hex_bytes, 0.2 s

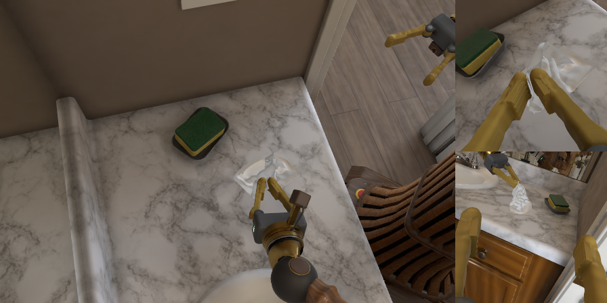R 396 700 538, -83 8 -55, -55 1 84, 100. L 97 764 280, -12 44 89, 99 9 8, 1. Camera 841, 3 91 42, 100 -3 0

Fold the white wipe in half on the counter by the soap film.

80080080080080080000081D79D83875A7BD65AFC6
